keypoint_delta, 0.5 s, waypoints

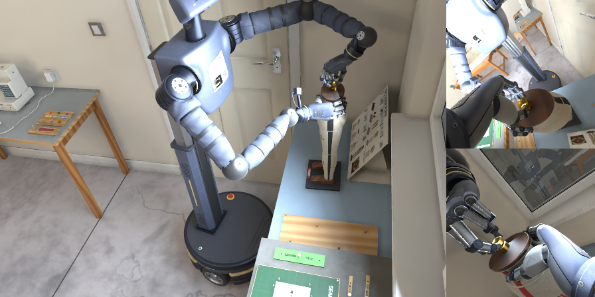R 292 996 1303, 48 20 86, 87 0 -49, 85, tips 15 -5 125, 21 94 126, 4 96 126, -12 100 121, -28 105 101. L 300 936 1323, -1 100 -1, 99 0 -11, 22, tips 16 -29 124, 24 -66 125, 6 -66 125, -10 -43 56, -22 -41 51. Base. Camera 1477, -10 68 73, 99 15 0

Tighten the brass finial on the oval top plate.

R500500501512501492487500506t501533500i500483501m499491500r500493501l500499501 L499500497485500469517500537t500502500i500498500m500499500r500500500l501500501 B500500500
